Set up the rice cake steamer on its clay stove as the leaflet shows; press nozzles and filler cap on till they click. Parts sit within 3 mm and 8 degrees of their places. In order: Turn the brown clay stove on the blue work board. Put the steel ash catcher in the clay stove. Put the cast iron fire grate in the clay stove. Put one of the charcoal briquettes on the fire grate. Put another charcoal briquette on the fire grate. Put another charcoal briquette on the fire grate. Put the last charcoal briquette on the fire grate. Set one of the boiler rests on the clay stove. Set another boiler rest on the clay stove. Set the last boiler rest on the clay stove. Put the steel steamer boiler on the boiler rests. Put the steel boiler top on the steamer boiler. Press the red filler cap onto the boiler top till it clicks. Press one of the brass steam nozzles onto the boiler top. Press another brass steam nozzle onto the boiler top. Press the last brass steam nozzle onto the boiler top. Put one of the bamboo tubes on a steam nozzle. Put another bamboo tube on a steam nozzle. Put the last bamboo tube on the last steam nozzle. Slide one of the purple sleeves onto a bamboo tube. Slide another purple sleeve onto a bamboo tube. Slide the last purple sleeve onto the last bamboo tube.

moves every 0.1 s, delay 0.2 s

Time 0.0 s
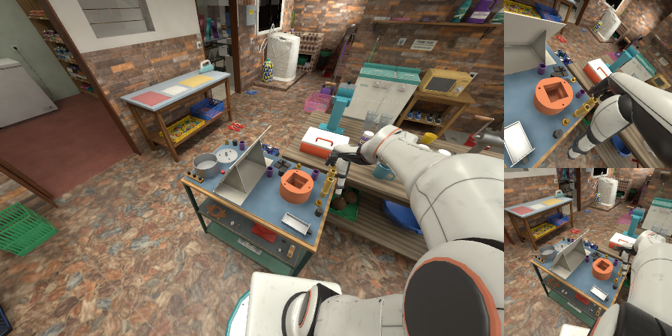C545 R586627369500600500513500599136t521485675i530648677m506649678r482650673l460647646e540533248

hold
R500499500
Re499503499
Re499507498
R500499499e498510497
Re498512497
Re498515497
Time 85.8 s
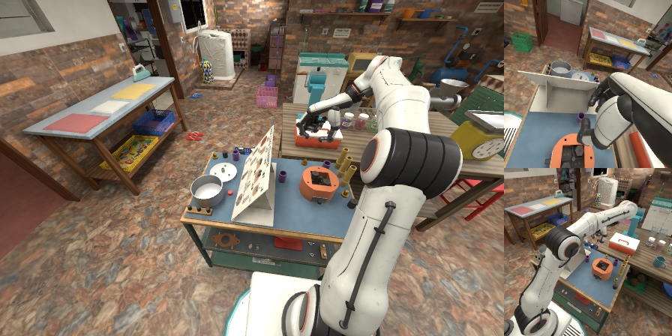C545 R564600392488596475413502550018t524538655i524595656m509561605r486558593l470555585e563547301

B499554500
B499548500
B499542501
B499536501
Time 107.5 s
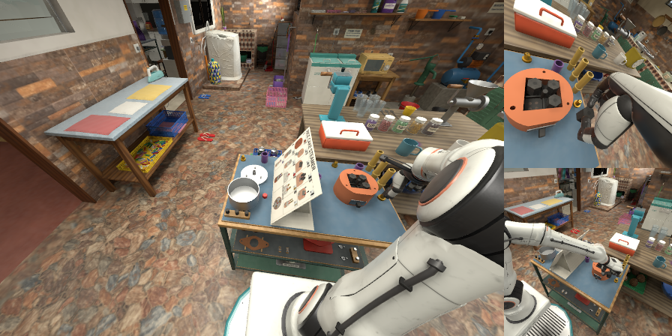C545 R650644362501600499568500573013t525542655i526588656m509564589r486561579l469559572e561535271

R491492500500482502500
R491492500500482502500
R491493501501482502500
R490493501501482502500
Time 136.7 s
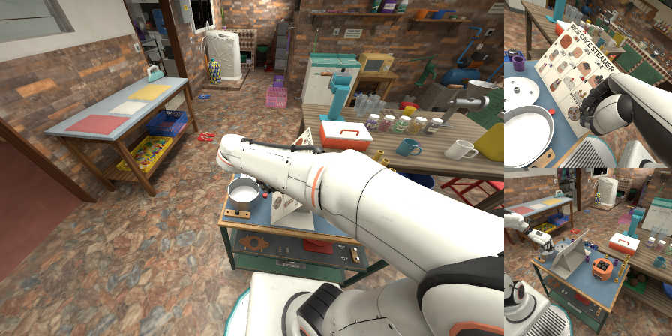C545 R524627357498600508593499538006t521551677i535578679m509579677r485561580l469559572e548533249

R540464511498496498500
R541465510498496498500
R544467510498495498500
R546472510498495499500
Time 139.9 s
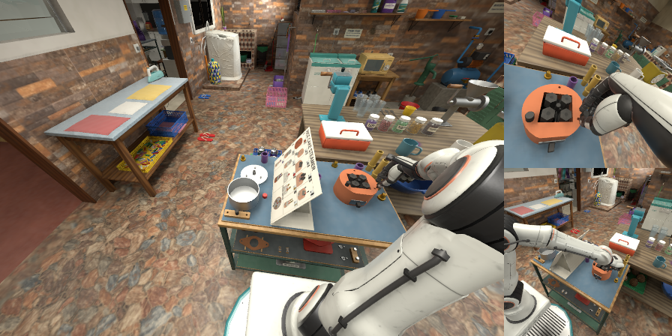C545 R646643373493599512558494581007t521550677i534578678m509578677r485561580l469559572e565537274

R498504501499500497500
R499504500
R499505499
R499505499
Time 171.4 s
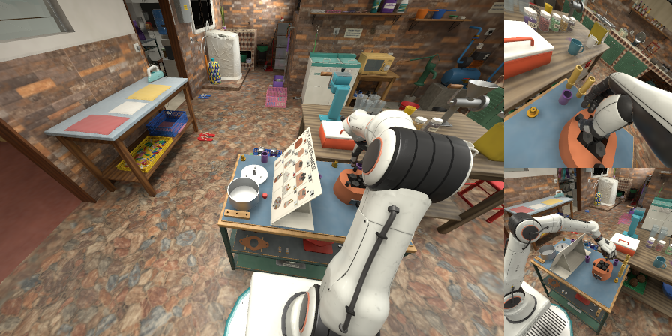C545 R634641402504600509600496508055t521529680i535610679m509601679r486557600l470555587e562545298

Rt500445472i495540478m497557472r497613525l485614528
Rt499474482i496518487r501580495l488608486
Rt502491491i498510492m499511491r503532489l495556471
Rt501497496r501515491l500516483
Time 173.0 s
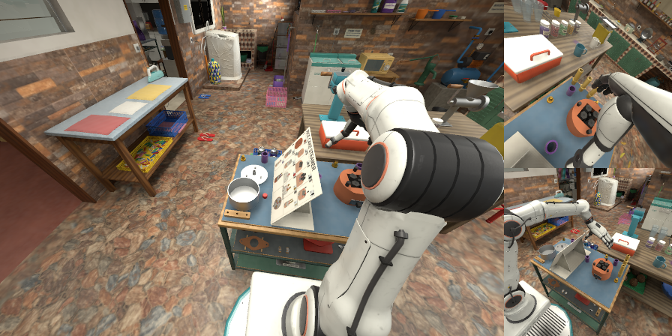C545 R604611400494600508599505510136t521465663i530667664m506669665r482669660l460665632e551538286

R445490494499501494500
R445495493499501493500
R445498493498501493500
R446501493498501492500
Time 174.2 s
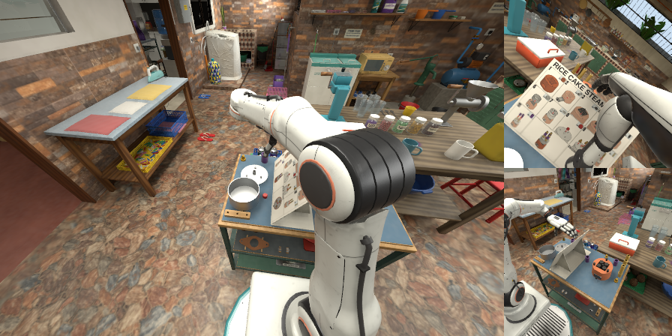C545 R534618390522597503597478505136t521465663i530667664m506669665r482669660l460665632e530540288

R457528490499501505500
R458530490499500506500
R459531490499500507500
R462533489500500508500
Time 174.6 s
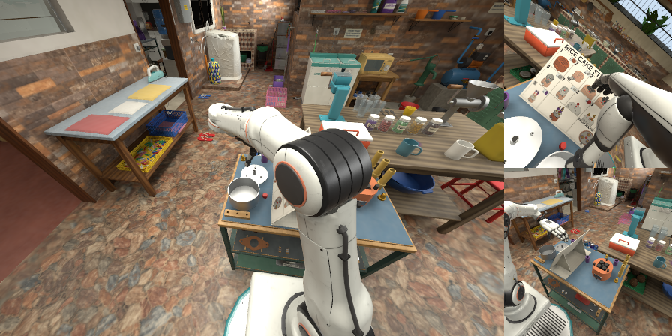C545 R515631386516599502599484504136t521465663i530667664m506669665r482669660l460665632e523543292

R464534489500501509500
R466535488500500509500
R468534488500500508500
R474528489500500506500
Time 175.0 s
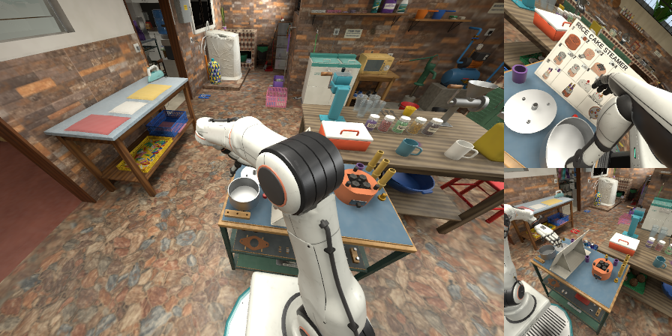C545 R500644382507600502600493503136t521465663i530667664m506669665r482669660l460665632e518546295

R483519492499500505500
R491509495
hold
hold
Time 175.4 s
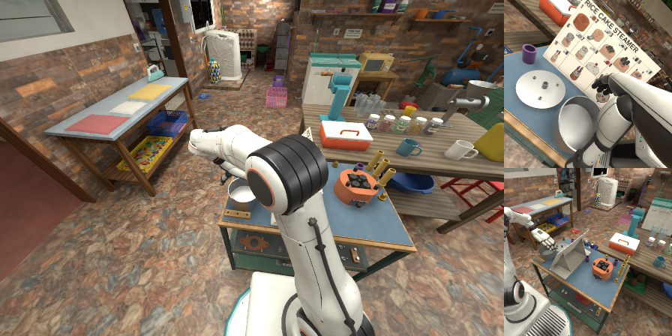C545 R491653379501600501600499503136t521465663i530667664m506669665r482669660l460665632e514548296

hold
R501500500
hold
R501505499t500505503i500496504m500494504r500494504l500497503
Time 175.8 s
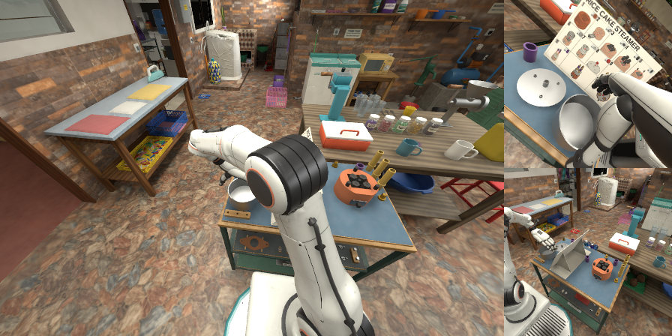C545 R491653379500600501600500503136t521465663i530667664m506669665r482669660l460665632e515548296

R501516498
R500524498500500501500i500495504m500495504r500494504l500496504
R500525498i500493504m500495503r500495504l500494505
R501519498i500493504m500495503r500495503l500494505
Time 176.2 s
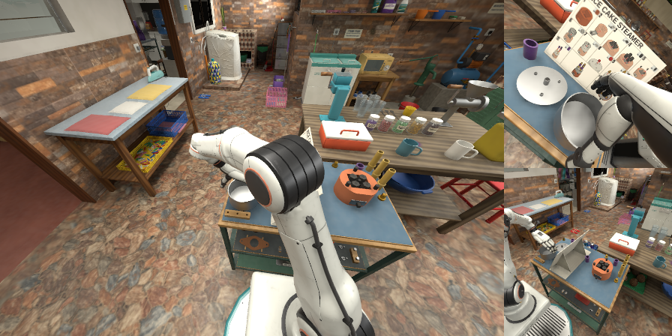C545 R491661379499600501600500503136t521469666i530662669m506662670r483663665l460661636e513549297

Rt500502501i500494504m500495504r500495503l500494504
Rt500504502i500496503m500496503r500495503l500495504
Rt500504503i500501500m500495503r500496503l500495503
Rt500504503i500500499m500495503r500496503l500495503
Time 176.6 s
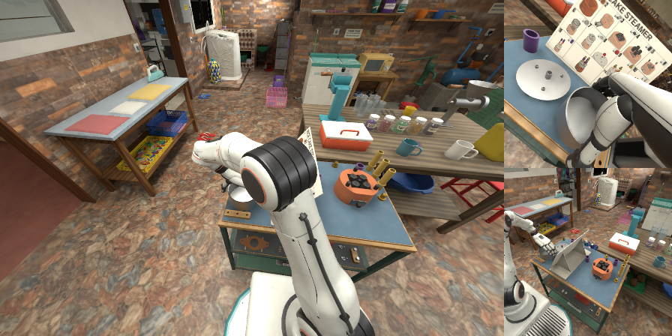C545 R491664379499600501600501503136t521473668i530658672m506656674r483656669l460653642e512551299

R500500499t500505503i500500499m500495503r500495503l500495503
Rt500506503m499500500r500494502l500496503
Rt500505503m500500499r500494501
Rt500504503m500500499r500495500
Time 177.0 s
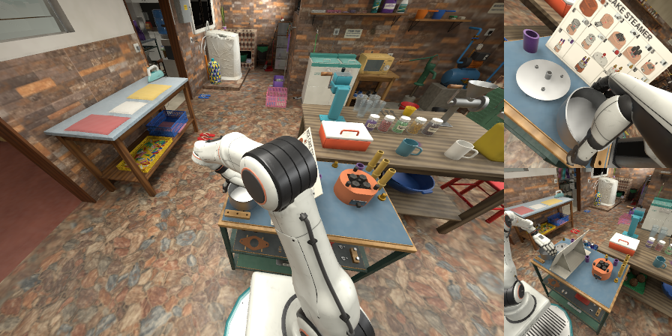C545 R491664379499600501600500503136t521478672i530658671m506654676r483650672l460647645e512551299

Rt501505501i500498501m500497501r500502500l500501499
Rt501519504i499491503m500493502
Rt501532505i499485505m500489502
Rt500532505i499483505m500487502r500495501
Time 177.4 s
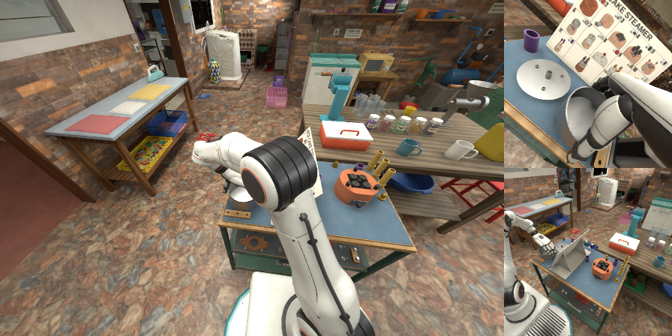C545 R491664379499600501600501503136t521483674i530657672m506654676r483651672l461644647e512551299

Rm500486502l499504498
Ri499484505m500485502
R504494499r500499501
R508484500500500499500
R515471501501499498500t499528504i500484505r500497501
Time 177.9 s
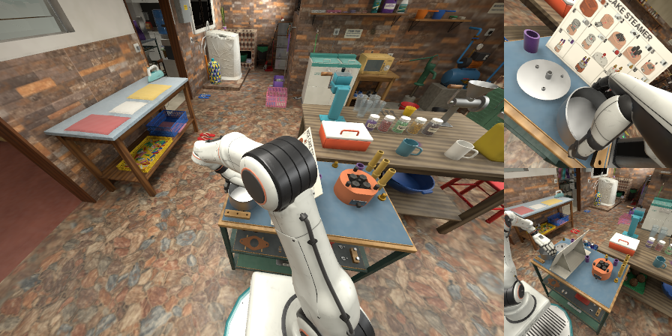C545 R491664379499600501600501504136t522486674i530654673m505653676r482649673l460647646e513550298

R523459501501499497500t498528504r500495501
R528454500501499497500
R530453501501498497500
R531453502501498496500
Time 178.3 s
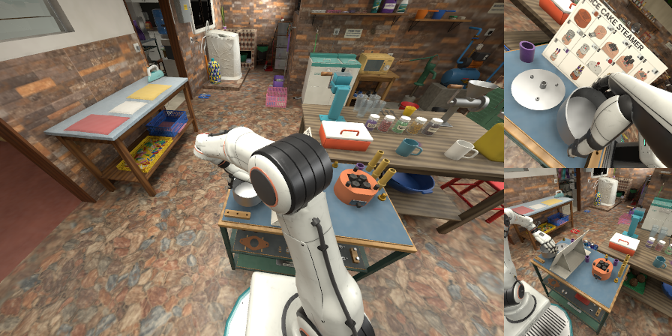C545 R500649379503600502600497505136t522486675i530656672m505654676r482650673l460647646e519544292

R531455502501499495500t497527504m501484502r501495501
R532455502501499495500
R533456501500499496500
R535456502500499496500t496527504
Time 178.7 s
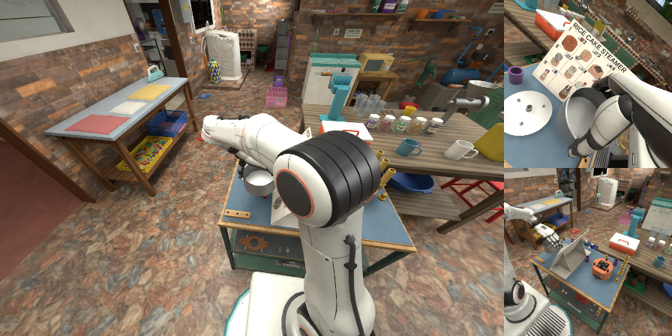C545 R512632380507600504599493507136t522486675i531655672m505654676r482650673l460647646e527539285

R536458502501499496500
R537459502501499496500
R538460502
R540461502500499498500
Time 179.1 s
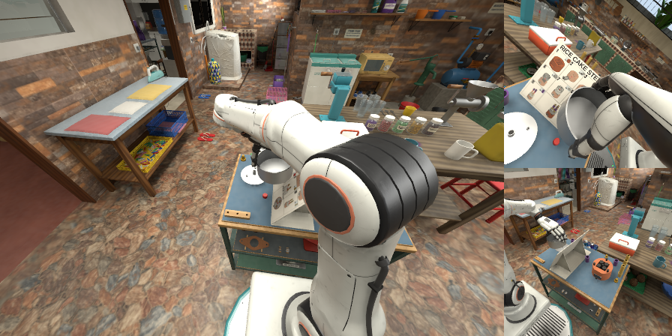C545 R530612382512599505599488509136t520486675i531655672m505654676r482650673l460647646e534536278

R542463502
R544466502
R547471502500500501500
R551478502499500503500
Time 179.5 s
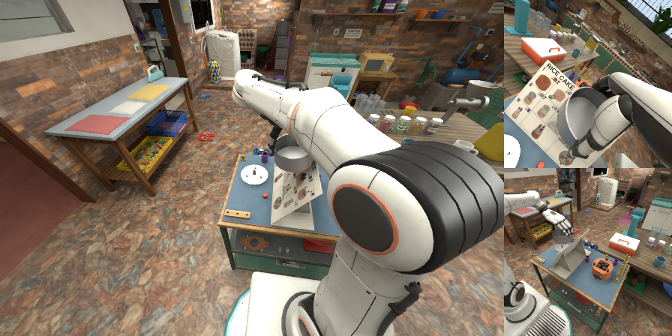C545 R545598383513599505599487510136t520486674i531655673m505654676r482650673l460647646e539534273

R554485502499500505500
R555493502499501506500
R556501502499501506500i498484505m502484502r502495501
R555509502499502505500
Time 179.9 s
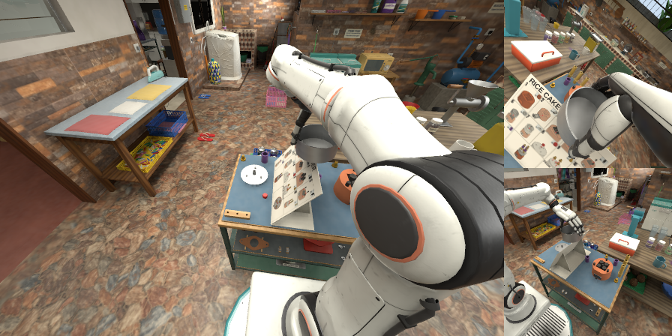C545 R567590384505600503599494511136t520486674i531655673m505654676r482650673l460647646e543534271

R552515502500502504500
R550521502500502503500
R548525501500502501500
R545529502500502500500t499527504r501494501
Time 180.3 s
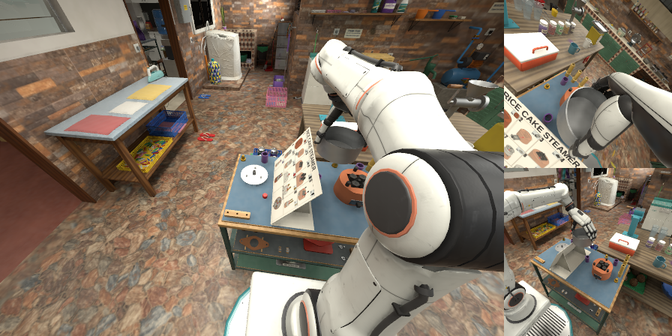C545 R592597385495600501599505509136t520486674i531655672m506654676r483650673l460647646e547534274

R542533502500502499500
R540536502501502498500
R537536501501502497500
R536537501501502496500
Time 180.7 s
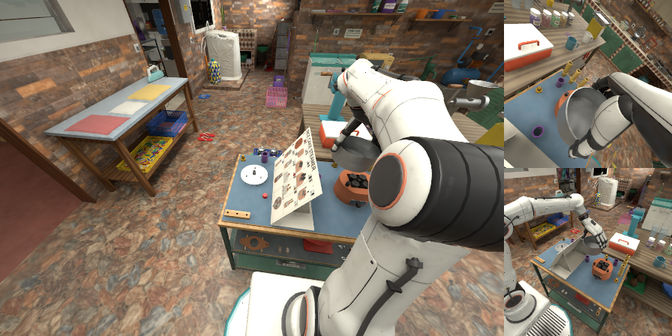C545 R611612386494600500600506506136t521486675i531655672m506654676r483650673l460647646e552536280

R535537502501502496500
R530532502500502497500
R522524501500502497500
R513514500
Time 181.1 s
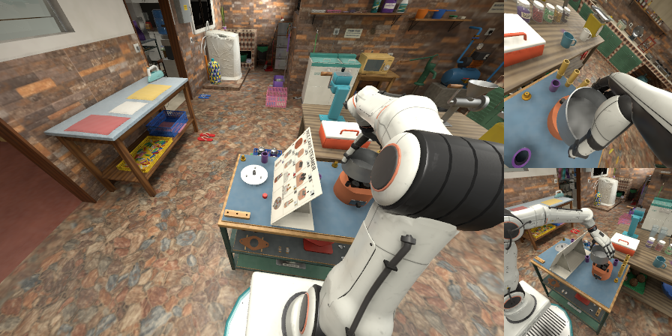C545 R625626387497600500600503504136t521486675i531655672m506654676r483650673l460647646e557539287

hold
hold
R499498500
hold
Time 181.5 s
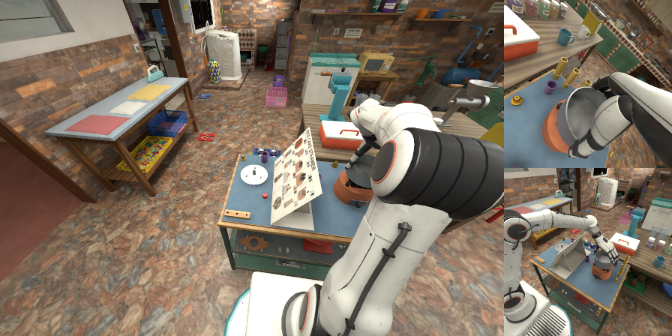C545 R630632387499600500600501503136t521486675i531655672m506654676r483650672l460647646e558540289

R499500500t499526504i497484505m501483502
R499501500501500500500
R499503500
R499503500501500499500
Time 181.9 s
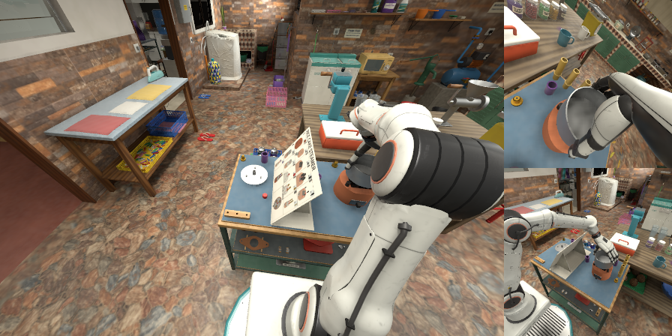C545 R630632387500600500600500503136t521486675i530655672m506654677r483650673l460647646e558540289

R499504500501500499500
R499504500501500500500
R500504499
R500503499
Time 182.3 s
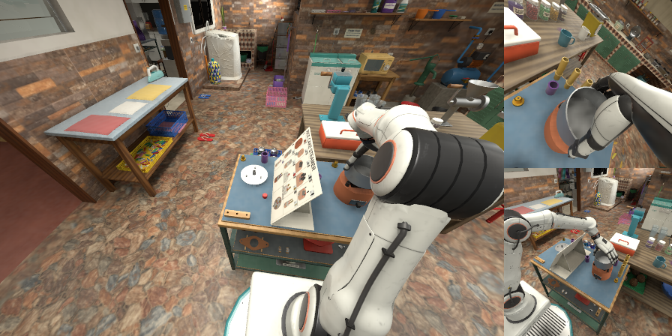C545 R630635388500600502600500503136t521486675i530656672m506654677r482649673l460647646e558540289

R500503499
R500503499
R500502499
R500498499t498525503i498484504r501495502
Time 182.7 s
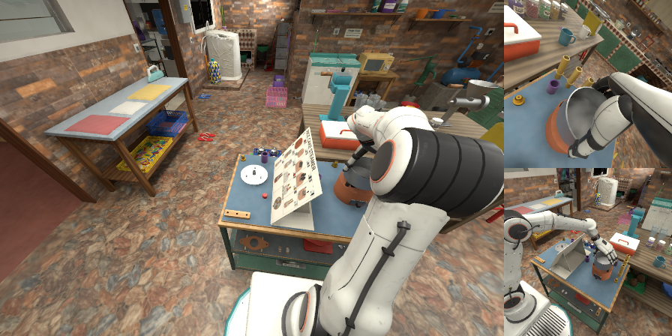C545 R630637388500600502600500503136t522486675i530655673m505654677r482649673l460647646e559541290

hold
Rt497525503r501494502
Rr502492502
hold
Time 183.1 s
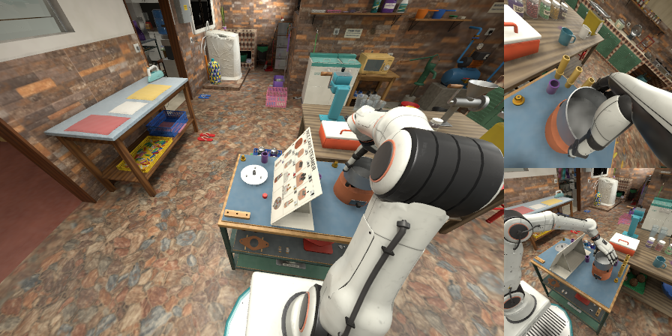C545 R630636388500600502600500503136t522487675i530655672m505655677r482650673l460647646e559541290

hold
Rt497520503i498487504m501485502r501493501
R500500498t499508502i499494502m501494501r501497501
Rt500499500i500501500m500501500r500501500
Ri500501499m500501499r500501499l500501499
R499500499t499500501i500501499m500502499r500502499l500502498
R499500499t500500501i500502498m500502498r500503498l500505497
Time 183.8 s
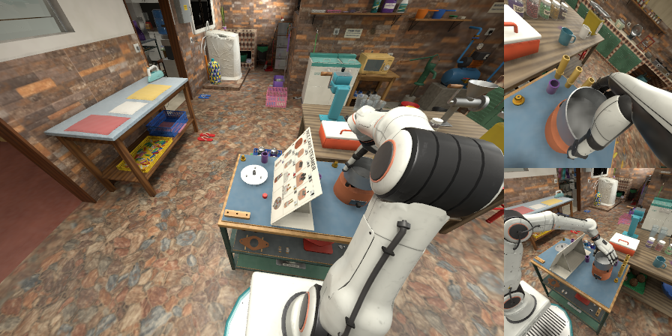C545 R630637388499600502600500503136t522483674i530657671m505656676r482651673l460647646e559541290

Rt500499500i500504497m500504497r500505497l499508495
R500499499t500498499i499507495m500503497r500505497
R501492499t500495497i499506497m500501498r500502499
R500483499t500496498i500502500m500497501r500499501
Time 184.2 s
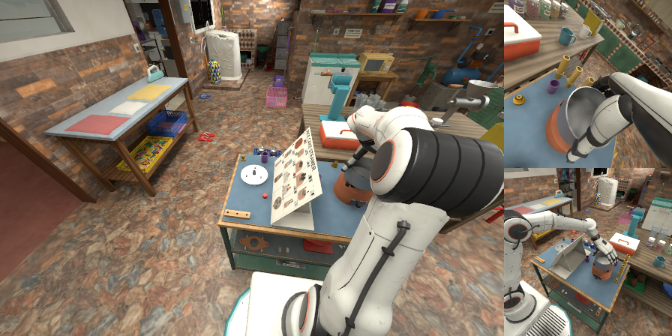C545 R630636388499600502600500503136t522479673i530663667m505660673r482657669l461650644e559541290

R500472499t500500499i500498502m500496502r500498501
R500466499t500503501i500496503m500495503
R500467499i500496503
R500474499i500496503
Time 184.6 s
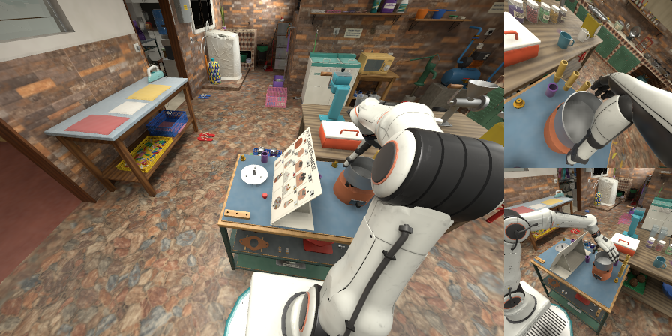C545 R630626388500600503600500503136t522477672i530662668m505656674r482655670l461650644e558539288

R499485499i500496503
Ri500496503
Ri500496503
Ri500496502
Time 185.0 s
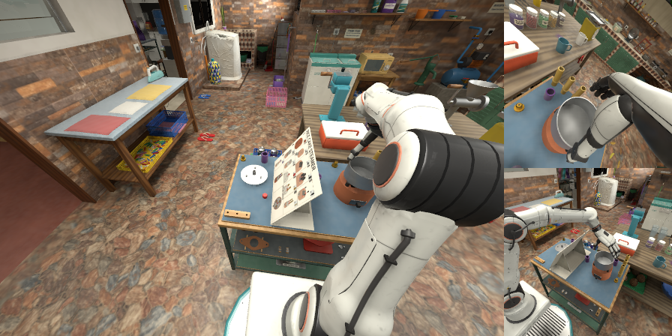C545 R630619388500600502600500503136t522479673i530657672m505654675r482655670l461650644e557539286

hold
R500499499t500501500i501498501m501500500r500498500
Rt500502501i502498501m501498500r500469502l500495503
Rt500504502i503496502m502497501r501423482l503452508
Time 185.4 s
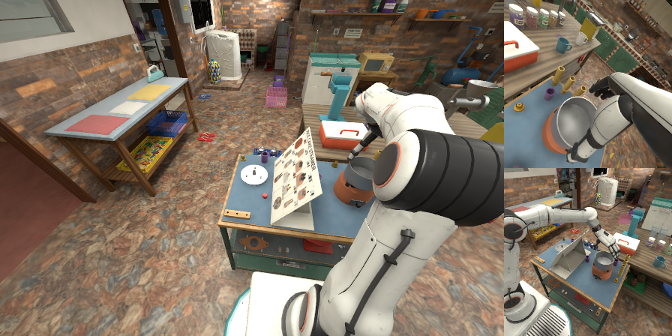C545 R630619388500600502600500503136t522479673i530653674m506654675r482654670l461650644e557539286

Rt500506503i503496502m503496502r503414445l509412480
Rt500503501m502497502r504444428l509420441
Rt500501501r502482454l507463440
Rl501496465
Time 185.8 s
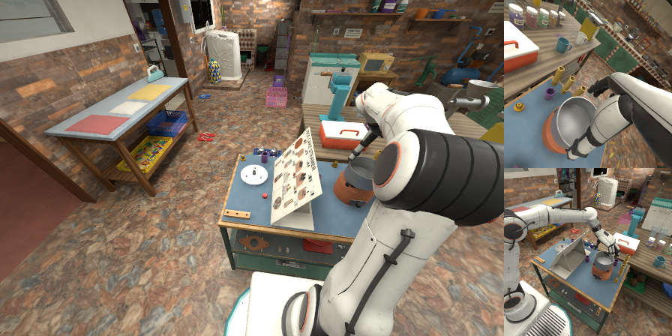C545 R630619388500600502600500503136t522485675i533649677m509650677r485559616l469559621e557539286

Rr500500497
Rr500500497l500501495
Rr500500497
R499498499t499503501i500494501m500497500r500501495
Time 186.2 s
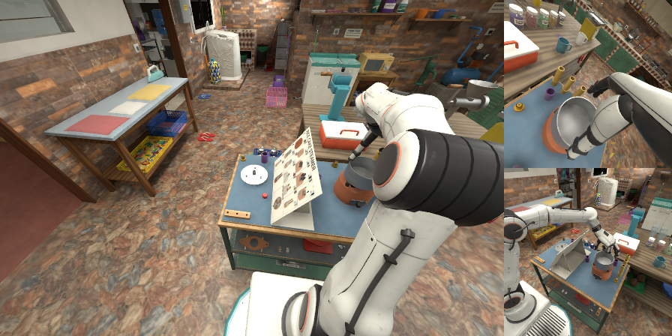C545 R630619388500600502600500503136t522484675i534649677m509650678r486557599l470556586e557539286

R497490500t500508501i500488501m500491500r500501496
R492481501t500511501i500486500m500487500
R482476503t500511500i500488500m500487500
R471476506t499512500i500488500m500487500
